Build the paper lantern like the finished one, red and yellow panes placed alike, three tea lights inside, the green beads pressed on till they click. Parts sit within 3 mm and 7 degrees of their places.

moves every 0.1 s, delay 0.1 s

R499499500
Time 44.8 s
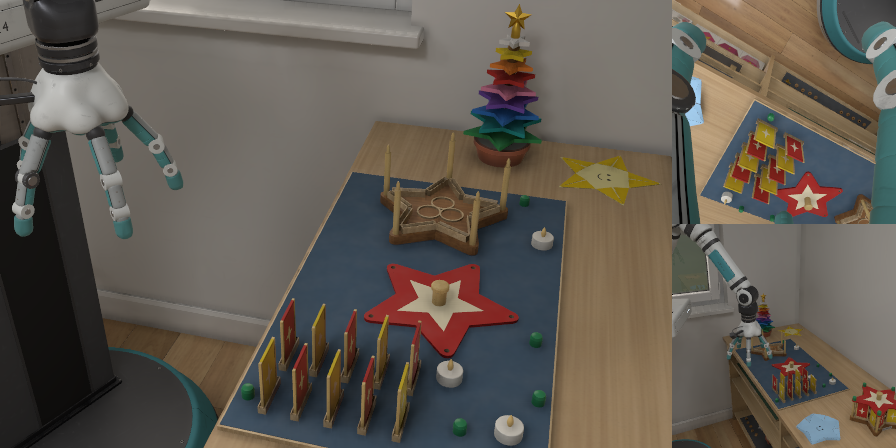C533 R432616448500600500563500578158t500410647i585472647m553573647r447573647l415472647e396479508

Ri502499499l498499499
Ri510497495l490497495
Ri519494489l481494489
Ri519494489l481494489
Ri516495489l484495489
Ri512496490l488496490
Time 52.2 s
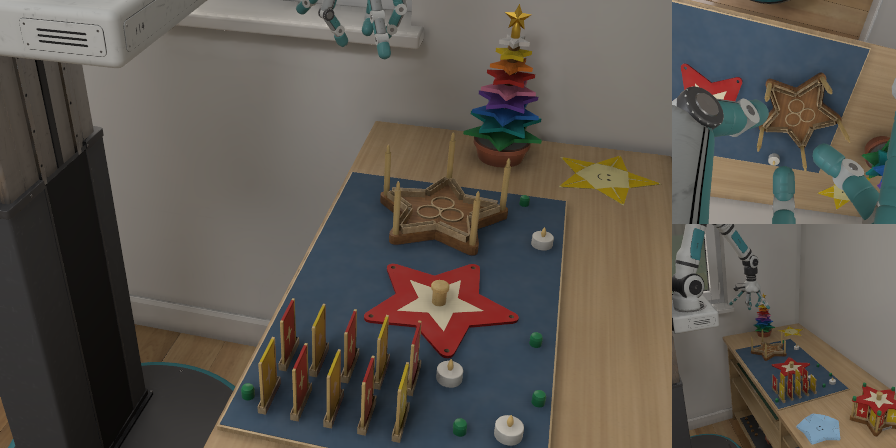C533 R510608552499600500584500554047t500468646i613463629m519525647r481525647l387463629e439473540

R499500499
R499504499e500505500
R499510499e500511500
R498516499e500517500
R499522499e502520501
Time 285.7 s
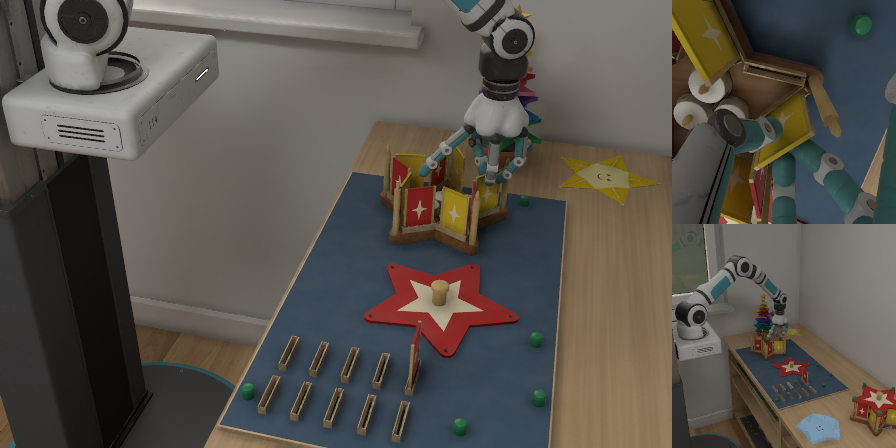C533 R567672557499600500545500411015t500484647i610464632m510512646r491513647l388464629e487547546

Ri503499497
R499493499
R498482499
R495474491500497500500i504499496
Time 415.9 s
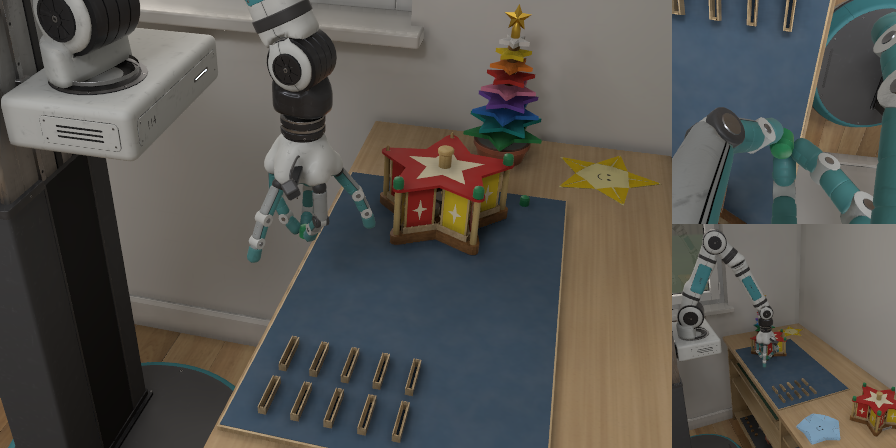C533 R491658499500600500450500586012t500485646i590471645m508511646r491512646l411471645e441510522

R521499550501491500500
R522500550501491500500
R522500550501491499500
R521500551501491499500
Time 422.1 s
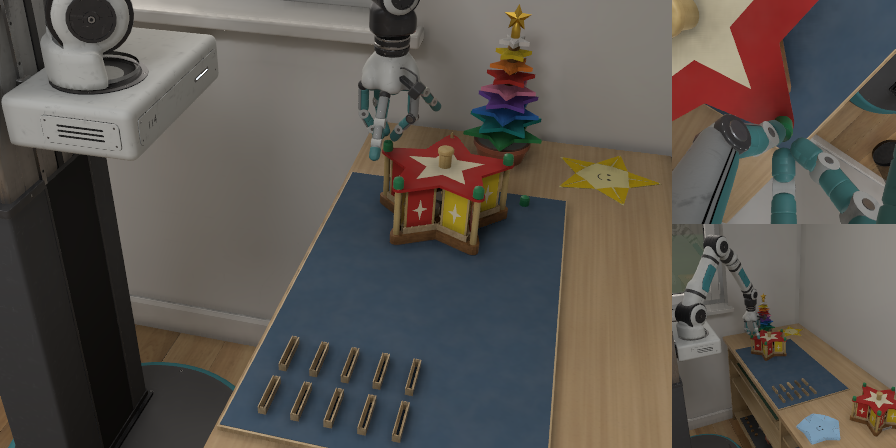C533 R524661574500600500416500554007t500489647i613464629m508510647r493509647l387463629e461521553

R499502499t500505500m496495500r505494502
R499503499t500505500m495494502
R499504499t500504498m494493500r506494498
R499505499t500515491i497501503m489487489r513484490l504501503
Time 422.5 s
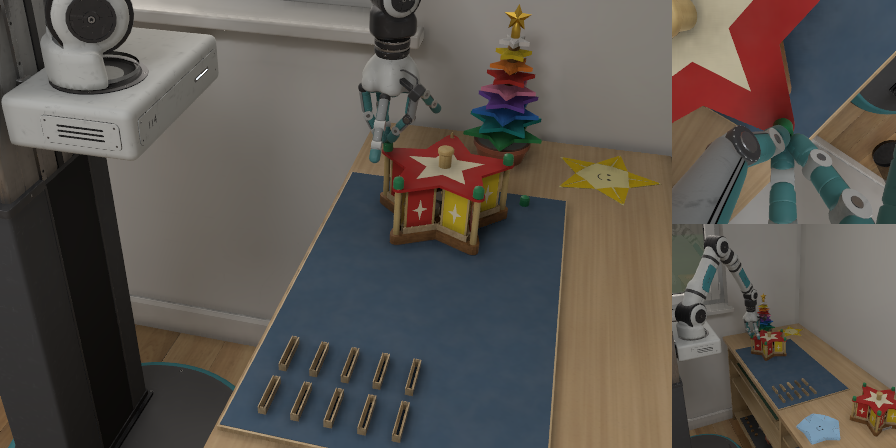C533 R524662574500600500416500554000t500494647i613464629m507507651r494505651l387463629e462521553

R499507499t500516489i494502505m487486486r513484489l506502505
R499510499t500527480m481479477r520475480l506502505
R499513498t500522484i494502505m484483483r518479484l506502505
R498515498t500518488i494502505m486487487r515482487l506502505
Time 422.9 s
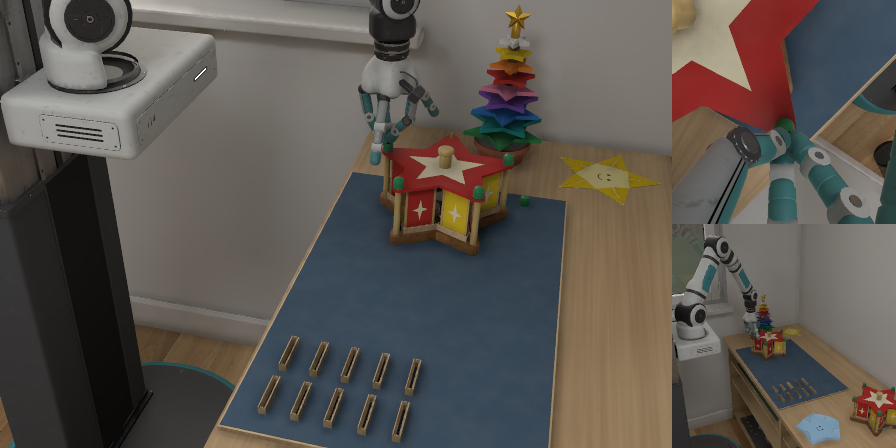C533 R524663574500600500416500554000t500495646i607465634m507504648r495504650l393465634e463522553

R498516498t500514491i494502504m488490490r512486490l506502504
Rt500510495i495501503m491493493r509490493
Rt500506498i499500500m493496496r507493496l501500500
Ri503499498l497499498
Rt500505497i505499497l495499497
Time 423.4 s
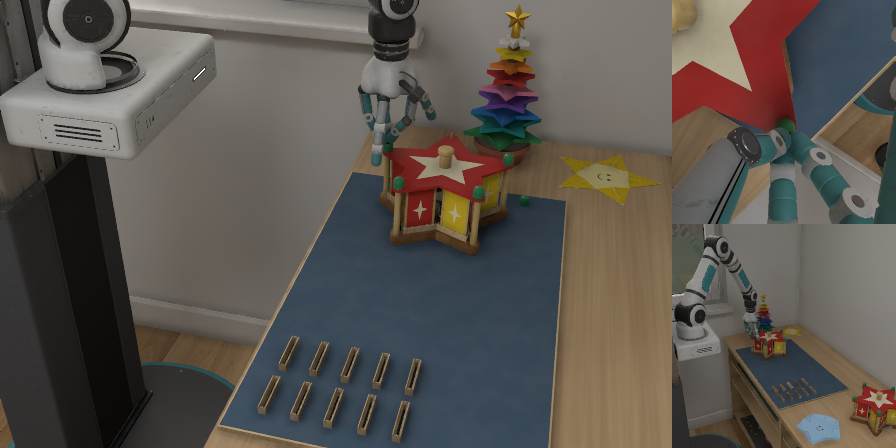C533 R524663574501600500416500554000t500496646i601467638m508505649r495505650l399467638e463522553

R498511498t500505497i504499497l496499497
R498500498i503499498l497499498
R503492498
R513485497m492494495
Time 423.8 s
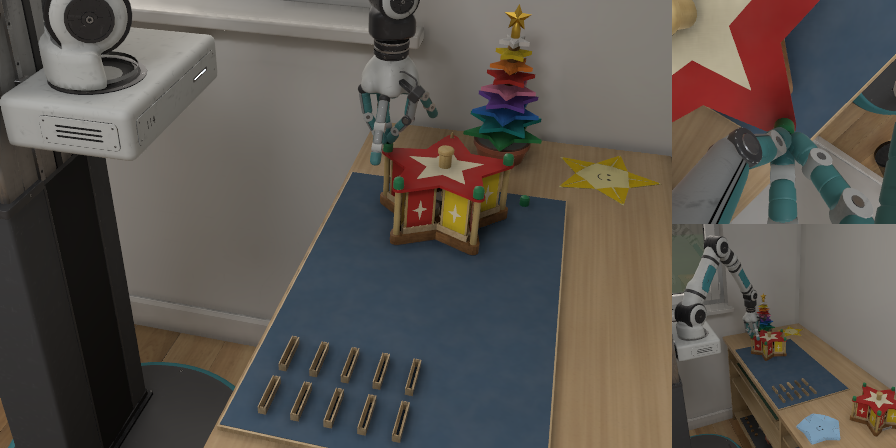C533 R524662574500600500416500554000t500495647i606466635m507506649r495505650l394466635e462521553

R527485497500499499500t500504497i501500499m494496496r506494497l499500499
R540492498t500496499i503499498m498502497r501501499l497499498
R548499499500499500500t500485501i505498496m504510498r496508498l495498496
R550503498t500482501i505498495m505512498r493512497l495498495
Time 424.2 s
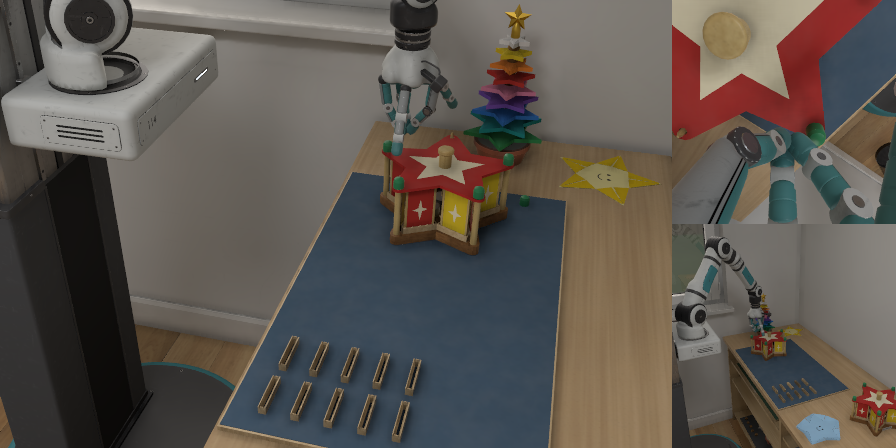C533 R538658574500600500415500553000t500493646i609465633m508506648r494505650l391465633e469526553

R550504498500499500500t500487501m505511500r495510496
R549505498500498499500r494509498
R549508498500498499500
R548512498i502499498l498499498
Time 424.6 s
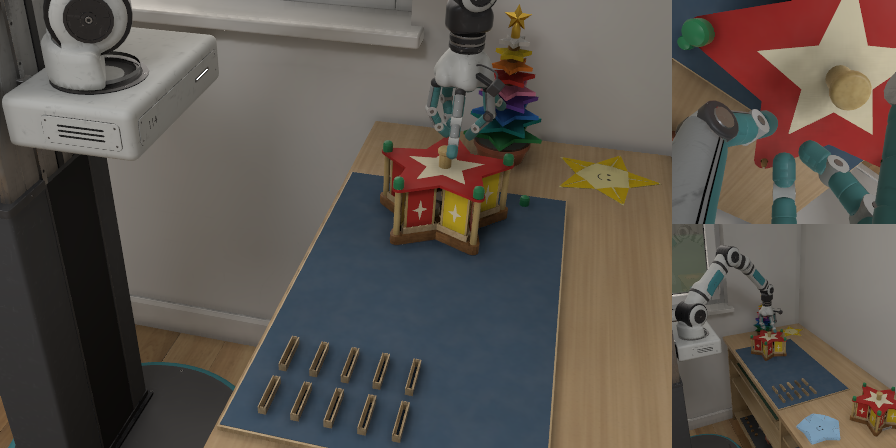C533 R560660573500600500414500551025t500478647i609464633m512517647r489515646l391464633e481540553

R546517498500499499500
R544522498
R539528498500499499500i504499496l496499496
R532535499500498499500
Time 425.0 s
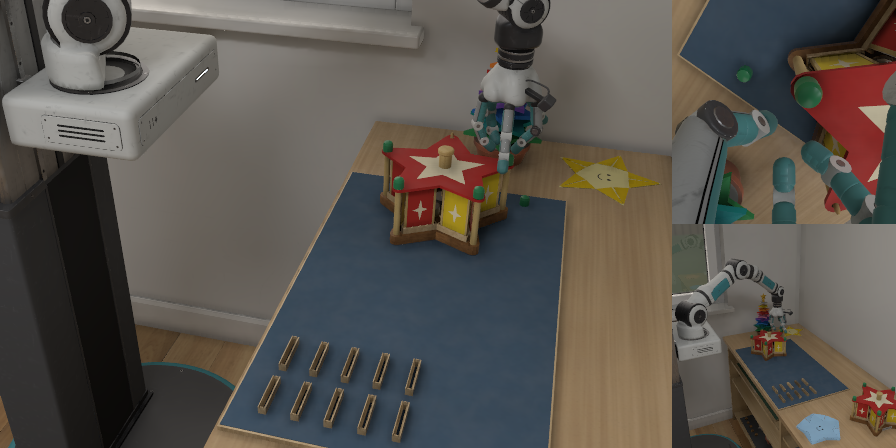C533 R580669573499600500413499550027t500478647i609464633m513518647r487517646l391464633e493562554

R522537499
R511532500i502499498l498499498
R503521500
hold
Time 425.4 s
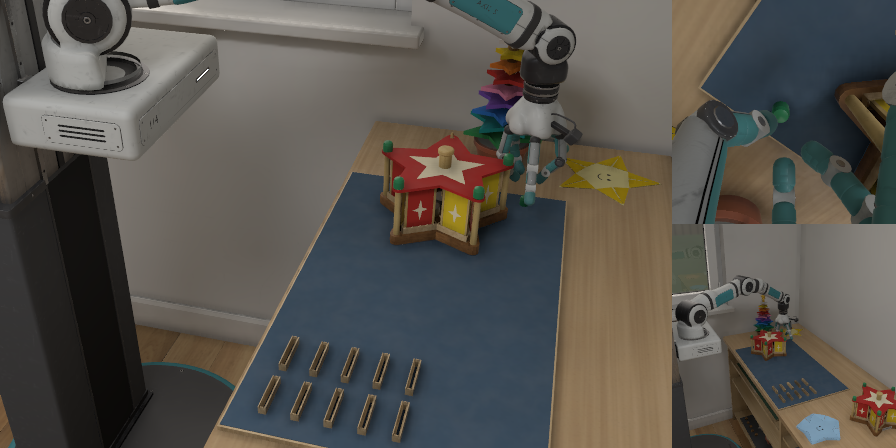C533 R588684572499600500413500549027t500478647i608465633m513518647r487517646l392465633e497579554

R499501499i504499496l496499496
hold
hold
R499504500i502499498l498499498
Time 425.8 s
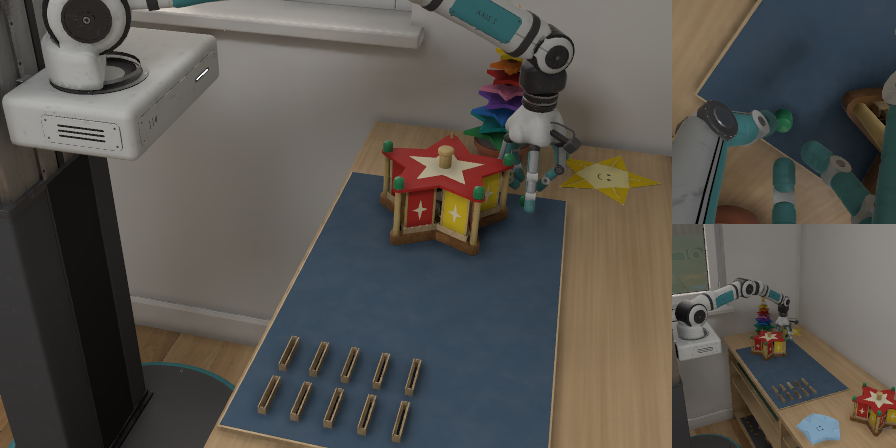C533 R589685572500600500413500549027t500478647i608465633m513518647r487517646l391465633e497579554

R499509501
R499514500
R499515500i504499496l496499496
R498513499
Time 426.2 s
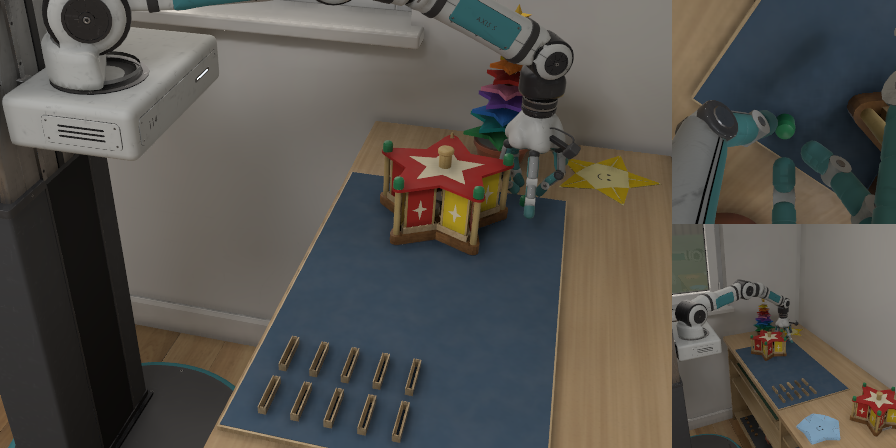C533 R589690573500600500413500549027t500478647i608464633m513518647r487517646l392464633e498584554

R498509499
R499504499i502500498l498500498
R499501500l495499496
hold
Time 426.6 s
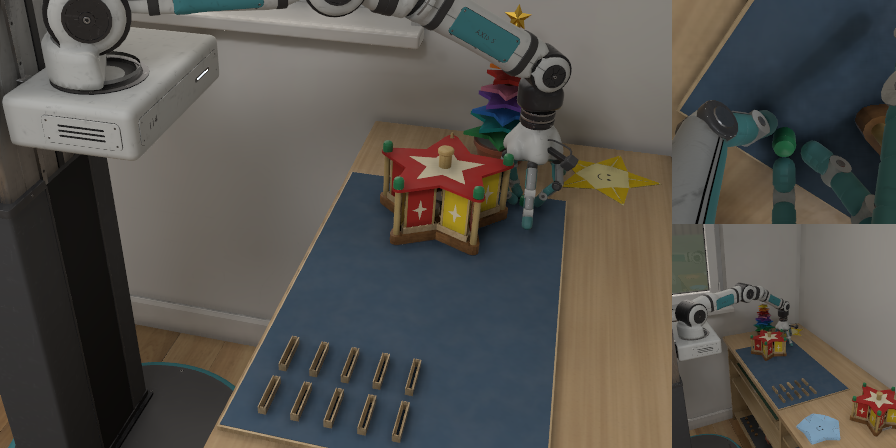C533 R589694573500600500413500549027t500478647i607465634m513518647r487517646l393465634e498587554

R498499499i503499497
R498499499t500504500i506498494m498497500r502498501
Rt500506500m497495500r503497501
Rr503496500
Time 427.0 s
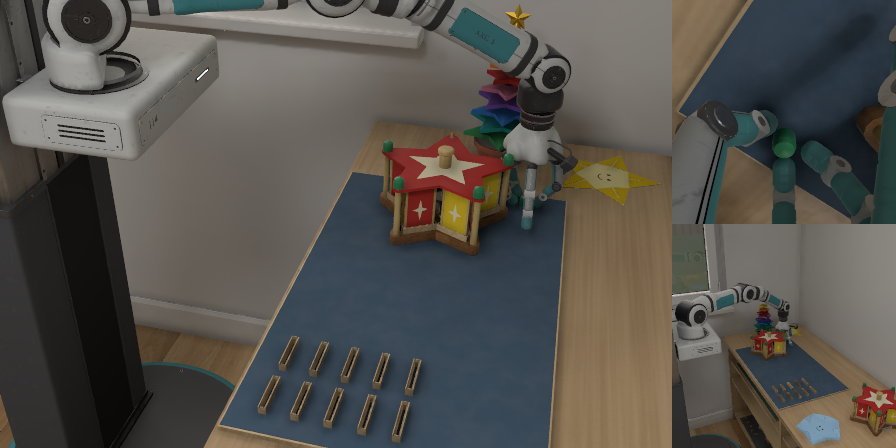C533 R589694573500600500413500549025t500480647i607466635m512517647r488517647l389464631e498587554

Rt500506499m497495499r504495499
Rt500506499i505498495m496495499r503495499
Rr503495500
Rt500502499m498498499r501498499
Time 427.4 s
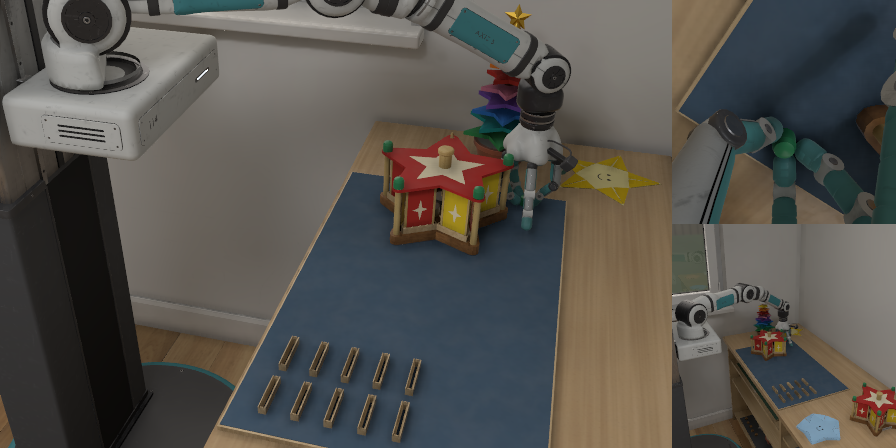C533 R589694573500600500413500549015t500485647i608465633m509513647r491513647l388464631e498587554

Rt500505496i502499498m497496496r503496496l501500500
Rt500509494i499500501m495493495r505493494l504501504
Ri496502504l507502506
Ri495502504m496494497r504494497l507502505
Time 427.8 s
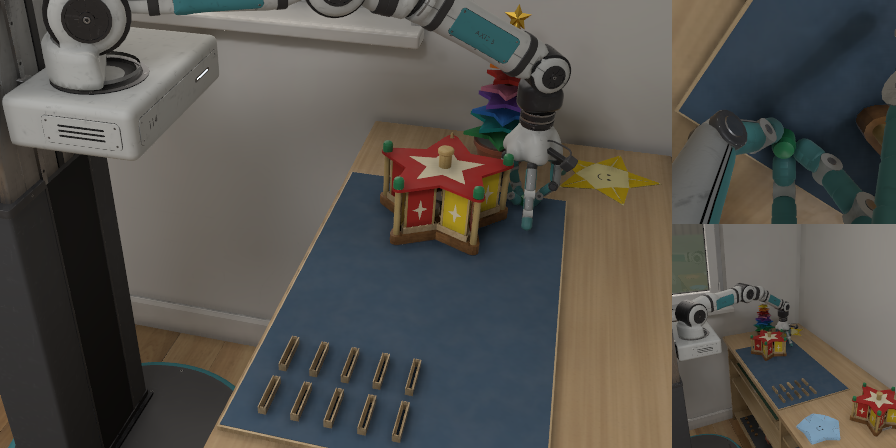C533 R589694573500600500413500549013t500486646i607465634m509512646r491512646l392465634e498587554

Ri494502504l506502505
Ri495501503l505502504
Rt500508496i494502504m496494496r504494496l506502504
Ri493502504l503501502
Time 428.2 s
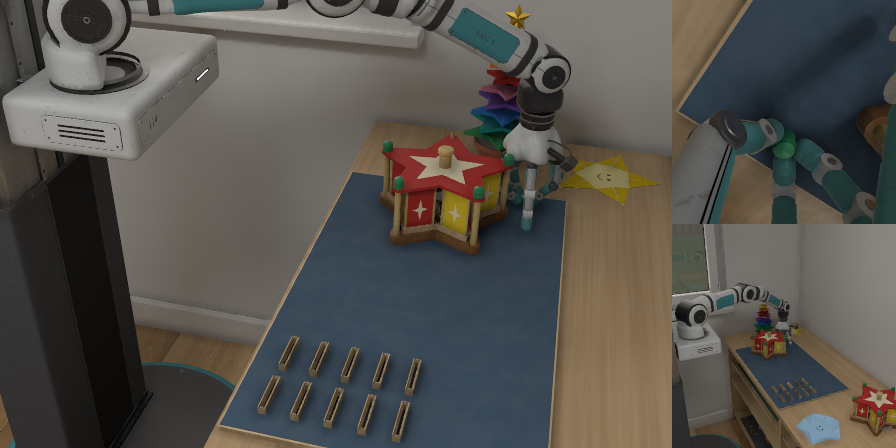C533 R589694573500600500413500549013t500486646i601467639m509512647r491512646l398467639e498587554

hold
Ri495502503l502500501
Ri495502503
hold
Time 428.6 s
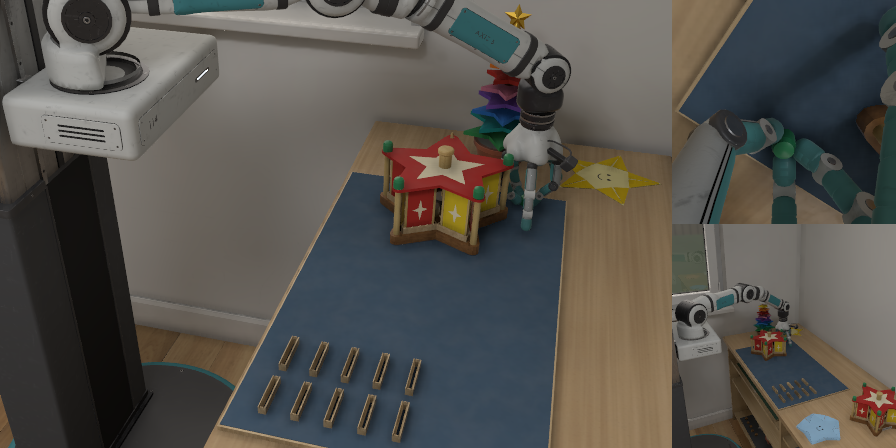C533 R589694573500600500413500549013t500485646i594469643m509512646r492512646l402468641e498587554

Rl503501501
hold
Rl503501501
R498496499r503495497l504502502
R498488499500502500500l505502503
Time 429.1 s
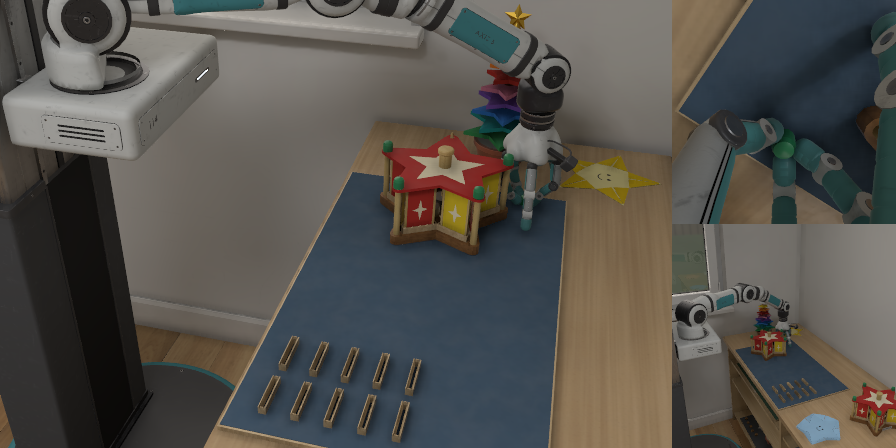C533 R589694573500600500413500549013t500485646i591471645m509512646r492512646l406469643e498586554

R499478499500506500500
R499468499500512500500
R498462499500516500500
R498459500501518500500m498496498r504493496
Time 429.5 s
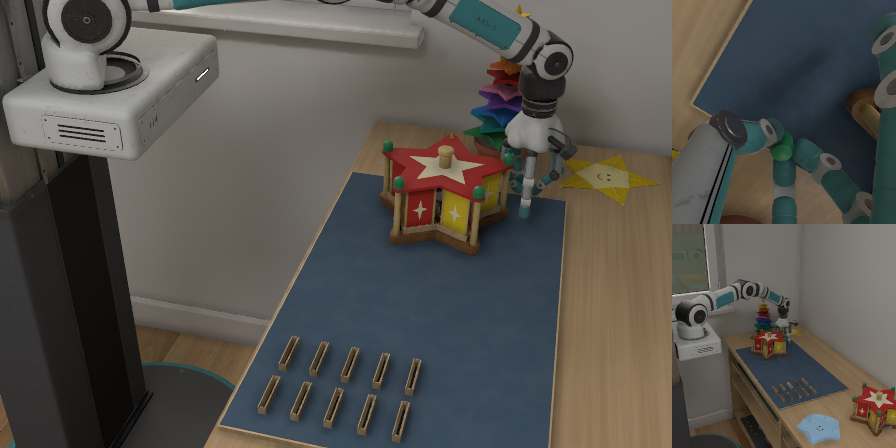C533 R589684573500600500419500559012t500486646i591471645m508510645r491513646l411471645e497577554

R498459500501519500500
R498459499500519500500
R496459500500519500500m499498499
R492460503500518500500
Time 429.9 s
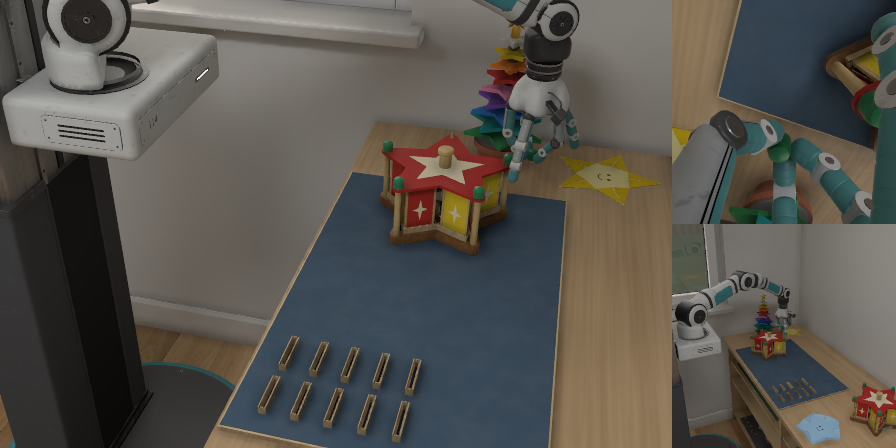C533 R588667573500600500439500579011t500486646i591471645m508509645r491513646l411471646e494565553

R487462505500518501500
R479469508500519501500
R471477510500519500500m498499500r504492496
R465487513500518500500
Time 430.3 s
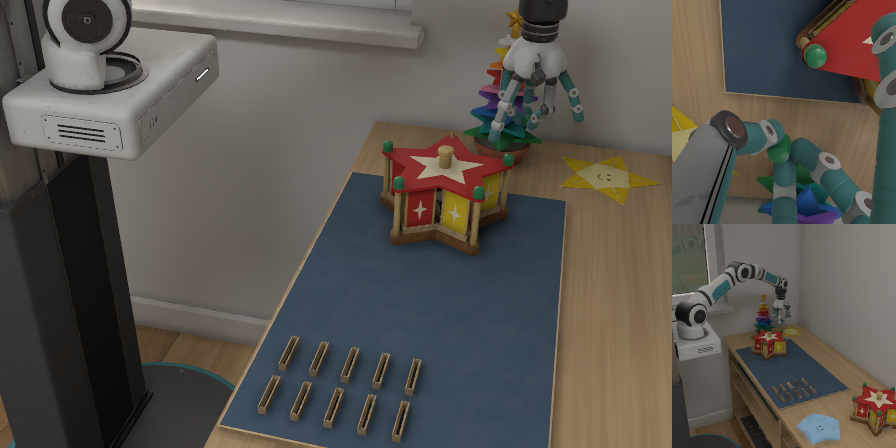C533 R582653576500600500464500593011t500487646i591471645m508509645r491513646l411471646e487550554

R463495514500518500500
R462501514500519501500
R463504514500519501500m497499498r504491495
R464510514500519500500
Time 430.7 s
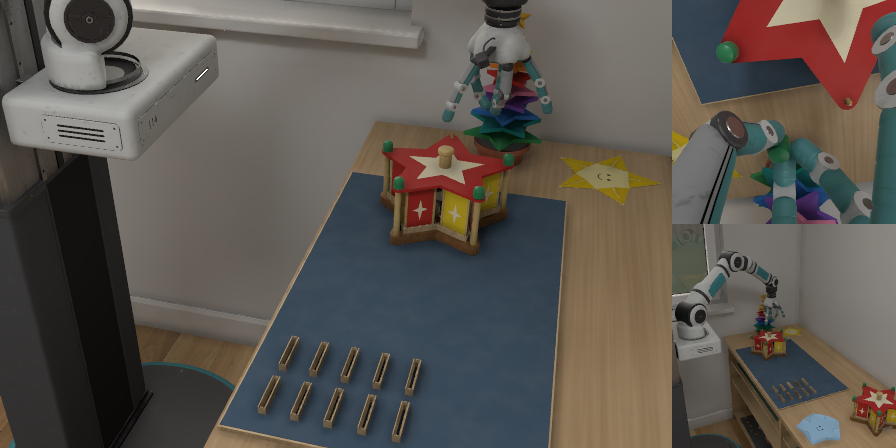C533 R566651582500600500491500600012t500487646i591471645m508510646r491513647l411471646e479538557

R467514512500518500500
R477517508501515500500
R488517504501511500500m500499500
R495511501500506501500
